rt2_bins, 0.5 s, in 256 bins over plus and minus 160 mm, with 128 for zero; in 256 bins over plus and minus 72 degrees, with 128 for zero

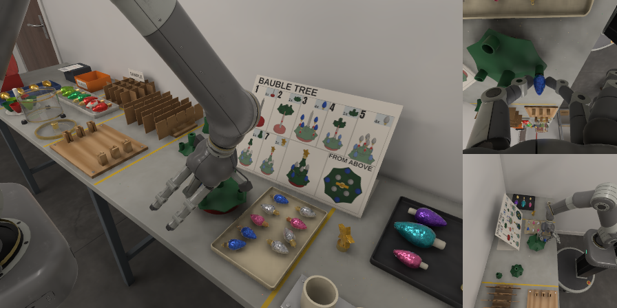R 477 -15 85, 0 40 -92, -100 0 0, 21, tips 0 -24 176, 30 123 159, 0 20 178, -30 122 159. Base. Camera 127 -452 571, 60 57 -56, 68 -73 -2

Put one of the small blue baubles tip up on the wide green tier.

0 147 102 168 125 127 143 244 128 128 128 128 119 134 128 128 128 128 119 134 128 128 128
